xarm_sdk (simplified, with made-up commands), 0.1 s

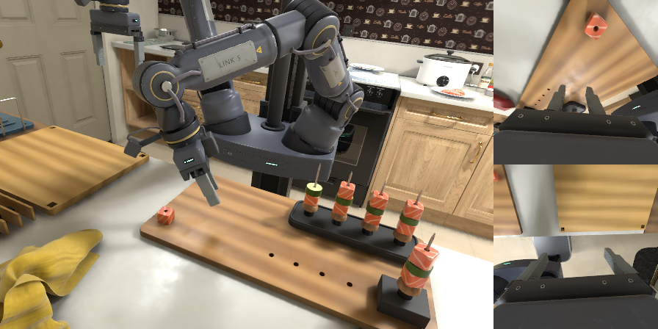R 331 -340 261, 0 0 -100, 0 -100 0, 110. L 528 24 98, -20 36 -91, -87 -49 0, 39. Base. Camera 976 228 421, -85 -26 -46, -34 94 9
right.set_servo_cartesian([330.9, -339.8, 261.1, 180.0, 0.1, 0.0])
right.set_gripper_position(850)
left.set_servo_cartesian([528.0, 24.4, 98.0, -180.0, 24.5, -60.6])
left.set_gripper_position(305)
base.move(0.0, 0.0, 0.0)

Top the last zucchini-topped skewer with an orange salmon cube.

right.set_servo_cartesian([330.8, -339.9, 261.1, 179.9, 0.1, 0.0])
left.set_servo_cartesian([539.2, -19.5, 84.2, -179.7, 23.9, -70.0])
